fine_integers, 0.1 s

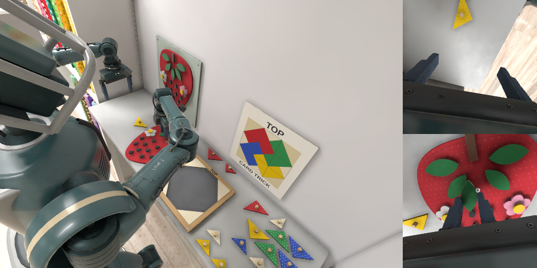R 454 158 53, 0 1 -100, -14 -99 -1, 28. L 370 404 172, 0 0 -100, -100 -9 0, 110. Base. Camera 79 -434 742, 52 49 -70, 75 -66 9
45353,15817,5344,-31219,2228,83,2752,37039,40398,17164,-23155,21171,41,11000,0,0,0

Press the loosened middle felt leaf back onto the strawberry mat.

44783,14288,3711,-31277,1057,94,849,37054,40355,17182,-23153,21168,53,11000,-13,-1,0
